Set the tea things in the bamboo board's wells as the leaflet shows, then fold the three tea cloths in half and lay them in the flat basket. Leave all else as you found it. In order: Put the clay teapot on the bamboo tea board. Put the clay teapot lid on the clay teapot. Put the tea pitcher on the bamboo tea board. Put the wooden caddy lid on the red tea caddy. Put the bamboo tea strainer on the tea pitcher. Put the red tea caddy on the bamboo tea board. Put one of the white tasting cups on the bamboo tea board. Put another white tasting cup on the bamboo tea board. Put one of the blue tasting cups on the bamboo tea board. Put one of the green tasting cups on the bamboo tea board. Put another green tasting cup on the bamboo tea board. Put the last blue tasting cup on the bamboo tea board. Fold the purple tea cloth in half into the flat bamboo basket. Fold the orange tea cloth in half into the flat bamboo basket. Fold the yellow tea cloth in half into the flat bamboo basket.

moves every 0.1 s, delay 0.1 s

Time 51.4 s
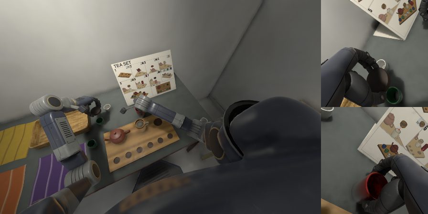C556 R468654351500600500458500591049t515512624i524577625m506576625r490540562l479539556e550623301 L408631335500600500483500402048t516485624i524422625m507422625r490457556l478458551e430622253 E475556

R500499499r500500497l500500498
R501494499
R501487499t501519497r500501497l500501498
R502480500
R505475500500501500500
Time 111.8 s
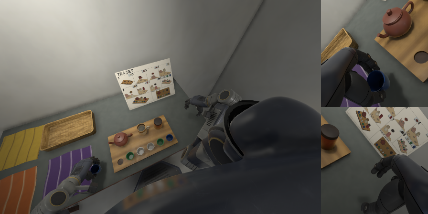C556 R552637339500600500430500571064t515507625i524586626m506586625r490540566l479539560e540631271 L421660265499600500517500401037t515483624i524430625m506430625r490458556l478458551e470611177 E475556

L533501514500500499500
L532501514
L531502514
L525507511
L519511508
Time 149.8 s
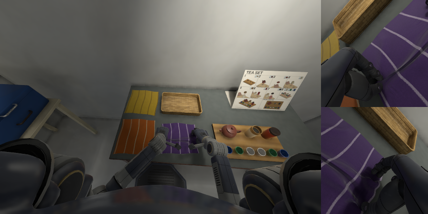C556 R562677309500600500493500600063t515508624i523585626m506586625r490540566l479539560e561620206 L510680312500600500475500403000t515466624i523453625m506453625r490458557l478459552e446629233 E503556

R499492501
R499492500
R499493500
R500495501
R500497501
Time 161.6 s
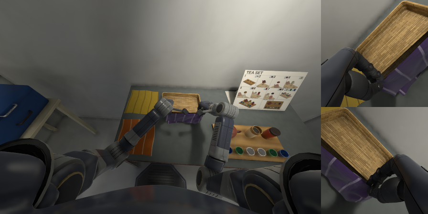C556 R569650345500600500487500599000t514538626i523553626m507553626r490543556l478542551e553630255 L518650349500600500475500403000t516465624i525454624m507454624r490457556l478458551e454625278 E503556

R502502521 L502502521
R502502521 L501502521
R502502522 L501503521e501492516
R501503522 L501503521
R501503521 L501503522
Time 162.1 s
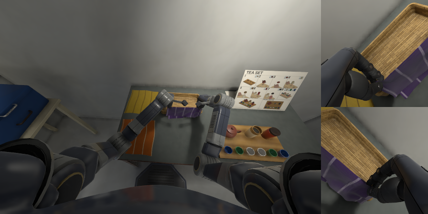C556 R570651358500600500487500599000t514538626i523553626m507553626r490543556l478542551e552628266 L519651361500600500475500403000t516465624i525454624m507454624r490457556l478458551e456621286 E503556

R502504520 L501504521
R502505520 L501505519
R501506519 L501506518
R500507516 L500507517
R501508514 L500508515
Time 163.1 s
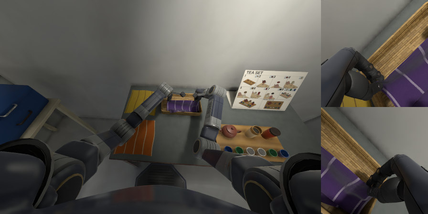C556 R571659377500600500487500599000t514538626i523553626m507553626r490543556l478542551e553622280 L520659380500600500475500403000t516465624i525454624m507454624r490457556l478458551e461613297 E503556

R500510512 L500510512
R501510512 L500510512
R501512511 L500512511
R500511509 L500511509
R500511507 L500511507
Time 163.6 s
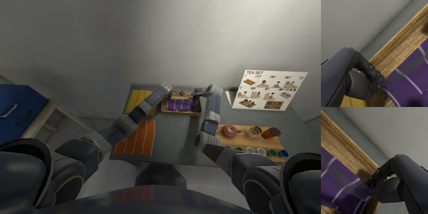C556 R571664384500600500487500599000t514538626i523553626m507553626r490543556l478542551e554619285 L520665387500600500475500403000t516465624i525454624m507454624r490457556l478458551e464609301 E503556

R501510506 L500511506
R501511504 L500511505
R500512504 L500511505
R500512505 L500512504
R500511505 L500512504
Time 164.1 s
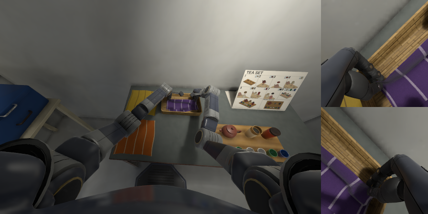C556 R571670387500600500487500599000t514538626i523553626m507553626r490543556l478542551e555617288 L521671391500600500475500403000t516465624i525454624m507454624r490457556l478458551e468605303 E503556

R500511504 L500511505
R500510503 L500510504
R500509503 L500509503
hold
R500502500
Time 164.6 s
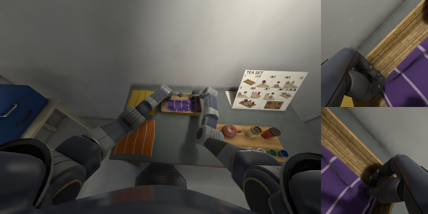C556 R572676390500600500487500599000t514538626i523553626m507553626r490543556l478542551e556615291 L521676393500600500475500403000t516465624i525454624m507454625r490457556l478458551e473601305 E503556

hold
hold
L499502499
Rt502518493i499492497m499493496r500499502l500499501 Lt501485494i497503498m499502497r500501502l500501501
Rt501503497i501506500m500504498r500499503l500499503 Lt499497498i499492501m500490500r500501503l501502505
Rt501492499i500513500m500511499r500498508l501498507 Lt499506500i500484501m500482501r500502508l501503506
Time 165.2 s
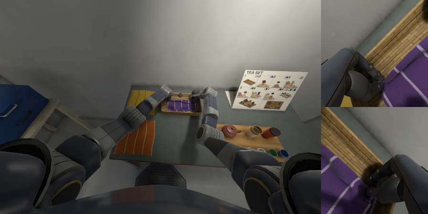C556 R572676390500600500487500599000t515538626i524553626m506554626r490542557l478541552e557615291 L521676393500600500475500403000t516464624i525452625m506453624r490458557l478458551e473601305 E503556

Rt500489499i499513499m500512499r500499505l501499504 Lt499509501i500485500m500481501r500501505l501502506
Rl500499502 Li499487500
Rt500495500i500503499r500500502l500500502 Li499494500r500500502
Ri501500500 Lm500497501r500500502l500500502
R500500499t500496500i500503500m500504500r500500502 L500499500t500504500i500497500m500495501r500500502
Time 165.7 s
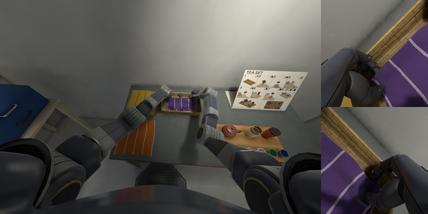C556 R572676390500600500487500599023t515528624i523566625m506566625r490541564l478540557e557615291 L521676393500600500475500403023t515472624i524434625m506433625r490459564l479461558e473601305 E503556

R500495499i500503500r500500502l500500501 L500494499i500496500m500497500r500500502
R500490499 L500489499i500497500m500498500
R499486499e495498502 L499486499
R499484499l501499501e495498502 L499484499
R499482499 L499482498
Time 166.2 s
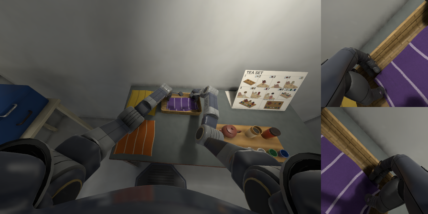C556 R572671390500600500487500599030t515524624i524569625m506570625r490540566l478540559e555615290 L521671393500600500475500403030t515475624i524431625m506430625r490459566l478461560e470603305 E503556

R499482498t500495500i500505500m500504500 L499482498t500504500i500496500m500497500
R499482497t500487500i500513500m500512500 L498482497t500513500i500488500m500488500
R498481495 L497482495i500488500
R495480491 L496481491
R493479488 L493479488
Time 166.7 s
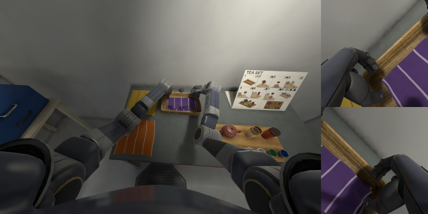C556 R571661388500600500487500599053t514513624i524581625m507580625r490540566l479539560e553616289 L520661392500600500475500403052t515486624i524420625m506419625r490459566l478461560e465606303 E503556

R492479487 L492479486
R493481487 L492481487e487508496
R494486490 L495486490e490504498
R496491493 L497491493
L498496496
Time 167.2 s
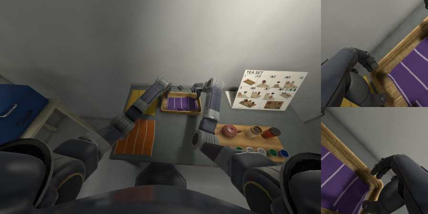C556 R568651382500600500487500599056t514511624i524582625m507582625r490540566l479539560e552619285 L516651386500600501475500403055t515488624i524418625m506418625r490459566l478461560e459610300 E503556

R499499498
hold
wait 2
R500500500
L501500499
hold
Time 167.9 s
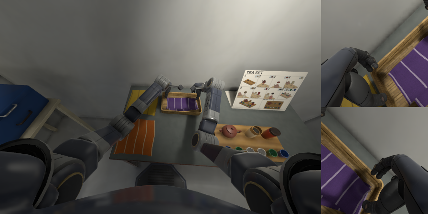C556 R567650382500600500487500599056t514511624i524582625m507582625r490540566l479539560e551618285 L516650385500600500475500403055t515488624i524418625m506418625r490459566l478461560e459610300 E503556

hold
hold
R500506498 L500506498
R501513498 L502513497
R502520497 L503521497
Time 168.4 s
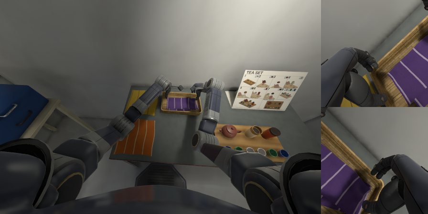C556 R567653382500600500487500599056t514511624i524582625m507582625r490540566l479539560e552619285 L517653385500600500475500403055t515488624i524418625m506418625r490459566l478461560e460611300 E503556

R503525497 L504525497
R503529496 L504528496
R503529496500500500500 L504528496
R503528496 L504528496
R503525497 L504526497
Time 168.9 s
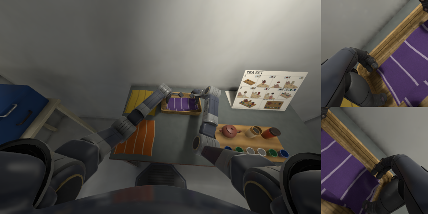C556 R569667380500600500487500599056t514511624i524582625m507582625r490540566l479539560e553621281 L519667384500600500475500403055t515488624i524418625m506418625r490459566l478461560e462612298 E503556

R502519498 L503519497
R500513498 L501512499
R500509498 L500510499
R500508499 L500508499
R500508499 L500507499
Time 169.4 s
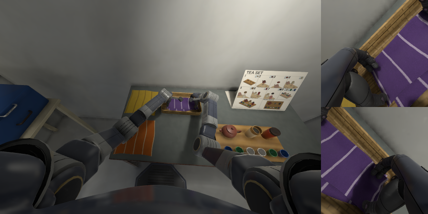C556 R570674380500600500487500599056t514511624i524582625m507582625r490540566l479539560e553621281 L520675383500600500475500403055t515488624i524418625m506418625r490459566l478461560e463612298 E503556

R500507500 L500507499
R500507499 L500507499
R500506499 L499507499
R500504499
L500502499
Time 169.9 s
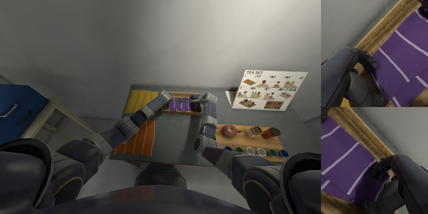C556 R570678380500600500487500599056t514511624i524582625m507582625r490540566l479539560e554621281 L520678383500600500475500403055t515488624i524418625m506418625r490459566l478461560e464612298 E503556

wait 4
R499500499
hold
hold
R500500499
hold
hold
R500501499
L500502499
R500501499500499500500 L500502498500499500500
hold
R501501500500498500500 L501502496500498500500
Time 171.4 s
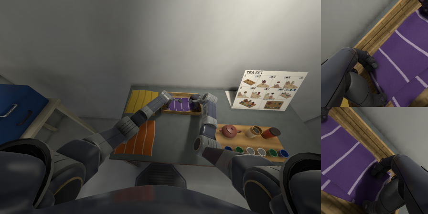C556 R570678380500600500486500599056t515511624i524582625m507582625r490540566l479539560e554621281 L520678383500600500476500403055t515488624i524418625m506418625r490459566l478461560e465612298 E503556

R501501500500497500500 L501501495500497500500
R502500500500497500500 L501501495500497500500
R502500500500497500500 L502501495500497500500
R502500500500497500500 L502501494500497500500
R502500500500497500500 L502501494500497500500
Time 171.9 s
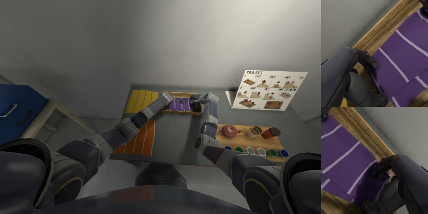C556 R571678380500600500481500598056t515511624i524582625m507581625r490540566l479539560e555621282 L521678381500600501481501402055t515488624i524418625m506418625r490459566l478461560e465613296 E503556

R502501500500497500500 L502501494500497500500
R501501500500497500500 L502501494500497500500
R501500500501497500500 L501502495499497500500
R501500500501498500500 L501501496499498500500
R501501500500498500500 L501501496500498500500
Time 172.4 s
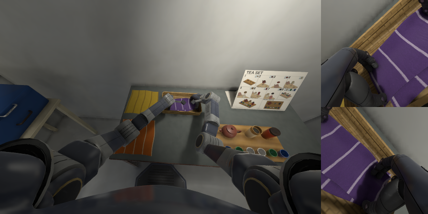C556 R572678381500600500476500597056t515511624i524582625m507581625r490540566l479539560e556620283 L522678379500600500487500401055t515488624i524418625m506417625r490459566l478461560e465614295 E503556

R501501500 L501502496
Rt500501500 Lm501501500
hold
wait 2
R499500499 L499501500
R499500499500501500500 L499501501500501500500m499501500
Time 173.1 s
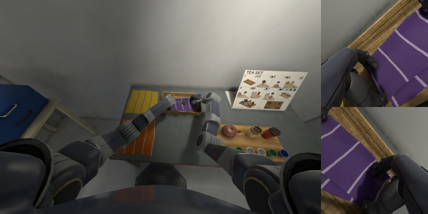C556 R572678381500600500474500597055t515512624i524582625m507581625r490540566l479539560e556620284 L522678378500600501488501401055t515488624i524418625m507418625r490459566l478461560e465614294 E503556

R498501499500502500500 L498501503500502500500m499501501
R498501499500503500500 L497501505500503500500
R497500498500504500500 L497501506500504500500
R497500498500504500500 L496501506500504500500
R497501498500504500500 L496501506500504500500m500498500
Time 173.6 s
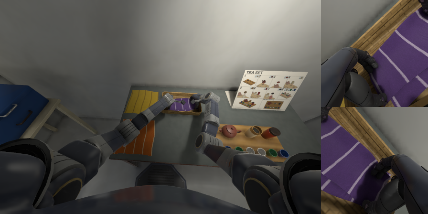C556 R571678380500600500479500598055t515512624i524582625m507581625r490540566l479539560e555621282 L521678380500600501483501402054t515488624i524418625m506421625r490459566l478461560e465613296 E503556

R497501498500505500500 L497501506500504500500m500497500
R497500498500505500500 L497501505499504500500
R497500499500504500500 L497501505500504500500m500497501
R497501499500503500500 L497501505500504500500m500497501
R497501498500503500500 L498501504500504500500
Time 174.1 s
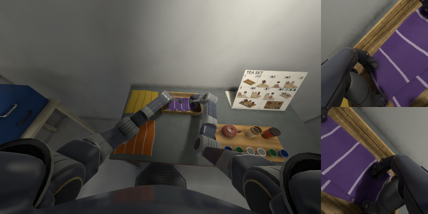C556 R569678380500600500487500599055t515512624i524582625m507582625r490540566l479539560e553622281 L520678383500600501475501403055t515488624i524418625m506419625r490459566l478461560e465612298 E503556

L498502503
R499500499500502500500 L499502501500501500500
L499501500m500497500
hold
hold
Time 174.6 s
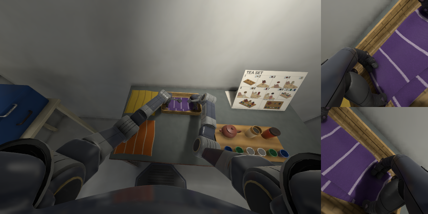C556 R569678380500600499491500600055t515512624i524582625m506582625r490540566l479539560e553622280 L519678385500600501472501404055t515488624i524418625m506418625r490459566l478461560e464611299 E503556

hold
R500500499499500499500 L499500499503500499500
R500500500497500499500 L498499498506500498500m500499501
R499499500495500499500 L498499498508500497500
R499499500495500500500 L499499498507500498500m500502500
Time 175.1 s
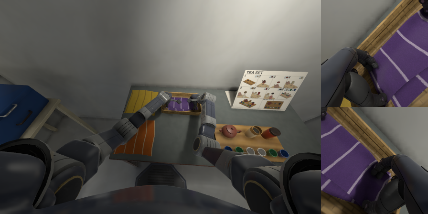C556 R569678380501600496491504600055t515512624i524582625m506582625r490540566l479539560e553621281 L519678385502600507472507404056t515488624i524418625m506416626r490459566l478461560e463613296 E503556

L499501498504500499500
R501500500
L500502498
L500503497501499500500
L500502495501498500500
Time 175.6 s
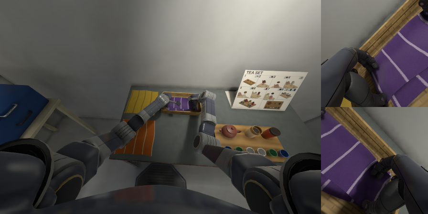C556 R569677380500600493491507599055t515512624i524582625m507582625r490540566l479539560e553620283 L519677384503599512473513405055t514488624i524418625m506418626r490459566l478461560e461616293 E503556

L500502493500497500500
L500503493500497500500
L501502493500497500500
L501502492500497500500t501503501
L500502492500496500500
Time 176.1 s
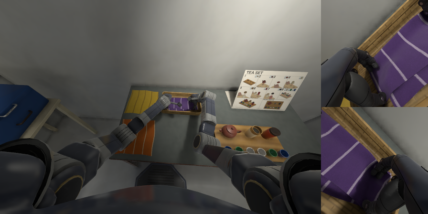C556 R569677380500600493491507599055t515512624i524582625m507582625r490540566l479539560e553620283 L519677382503599512477513403053t514486624i524418625m506418626r490459566l478461560e461617291 E503556

L500503493500497500500t502503500
L500503494500498500500t502504500
L500503495500498500500
hold
Lt501504500
